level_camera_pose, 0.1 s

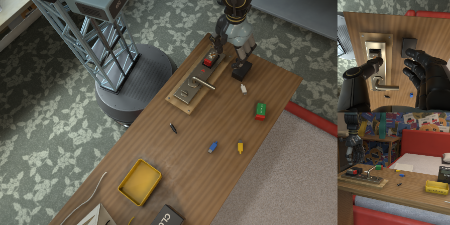R 131 738 545, 0 100 -1, 80 -1 -61, 56, tips 0 -41 176, 30 38 178, 0 39 178, -30 39 178. Camera 1626, -12 91 40, 99 13 0
R533685386500600499580499439056t500500500i500500500m500500500r500500500

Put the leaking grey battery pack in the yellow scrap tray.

R522684390500600500580500439056t500499500r500501500
